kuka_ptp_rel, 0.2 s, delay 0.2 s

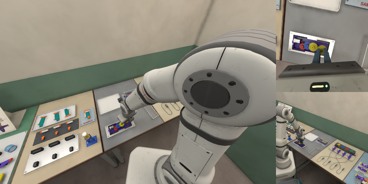R joints -48 6 141 -1 19 0, 307 272 864, 16 18 -97, 75 -67 0, 10. Torso joints 408. Base. Camera 5 159 1442, 71 8 -70, 11 -99 0

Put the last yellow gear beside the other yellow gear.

PTP_REL {A1 0.00, A2 0.48, A3 0.14, A4 -0.02, A5 -0.61, A6 0.01}
GRIP(0.0)
